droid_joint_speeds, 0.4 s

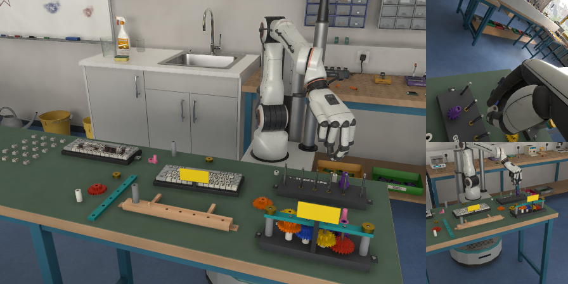R joints -26 -15 116 1 48 -34, 478 265 1011, 4 2 -100, 76 64 4, 6, tips 21 50 177, 34 78 178, 9 76 178, -14 60 79, -31 59 73. Torso joints 361. Base. Camera 1560 249 1513, -86 -30 -41, -32 95 0

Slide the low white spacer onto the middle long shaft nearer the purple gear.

[0.01, 0.06, 0.17, 0.17, -0.24, -0.07, 1.00, 0.000, 0.000, 0.000, 0.000, 0.000, 0.000, 0.000, 0.000, 0.000, 0.000, 0.000, 0.000, 0.000, 0.000, 0.000, 0.000, 0.000, 0.000, 0.000]
